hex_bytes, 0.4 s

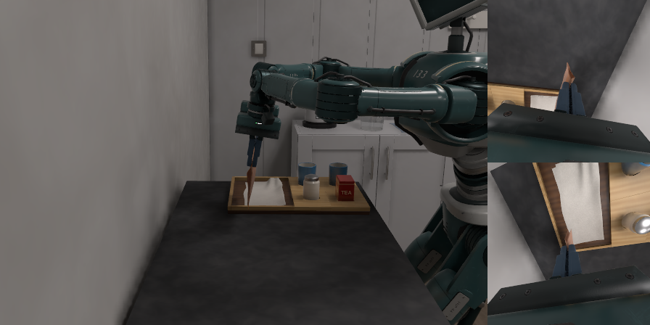R 32 355 1578, -14 99 0, 99 14 -3, 2. L 22 355 1363, -15 99 0, -99 -15 3, 2. Base. Camera 543, 0 25 97, 100 0 0

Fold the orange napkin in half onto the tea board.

C8B6988BD8AB7FE7EAF4138E9078B07608057E8F3D800800800
